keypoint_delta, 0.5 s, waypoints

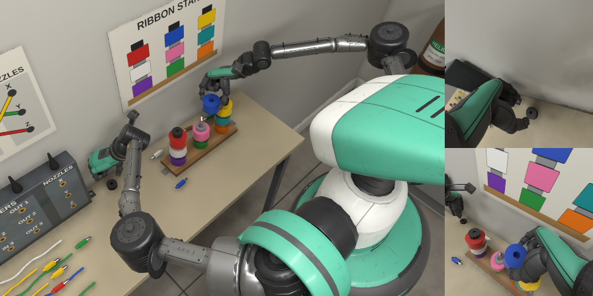R 24 886 854, -20 93 -31, -84 0 55, 35, tips 15 11 125, 15 77 126, 6 45 64, -10 43 57, -22 41 52. L -279 1007 651, 0 100 0, 100 0 2, 29, tips 15 -16 125, 15 -77 125, 7 -44 74, -10 -41 66, -21 -39 60. Base. Camera 1081, 5 80 60, 100 -7 0

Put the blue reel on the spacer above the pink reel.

R472503470487500508512500491t500509500i501492499m500500500r500500500l500500500 L500501499496499501505499501t500500500i500500500m500500500r500500500l500500500 B500500500
